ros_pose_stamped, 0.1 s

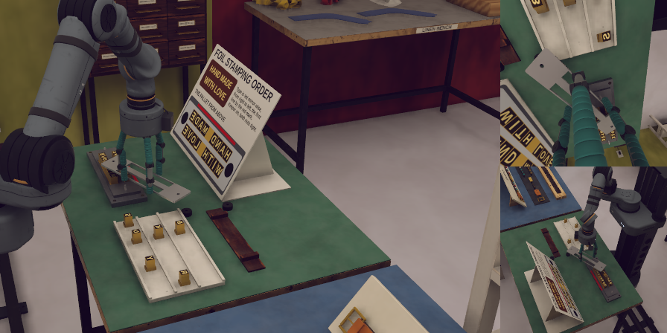R 440 175 58, 0 5 -100, -88 -47 -2, 83. Base. Camera 80 -1230 853, 37 81 -47, 91 -40 2
pose: {position: {x: 0.4397, y: 0.1751, z: 0.0584}, orientation: {x: -0.858, y: 0.513, z: 0.014, w: 0.022}}
gripper: {position: 0.0835}
base: {forward: 0.0000, left: 0.0000, turn_left: 0.000}

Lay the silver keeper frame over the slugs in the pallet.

pose: {position: {x: 0.4138, y: 0.2340, z: 0.0584}, orientation: {x: -0.799, y: 0.600, z: 0.013, w: 0.010}}
gripper: {position: 0.0776}
base: {forward: 0.0000, left: 0.0001, turn_left: 0.000}
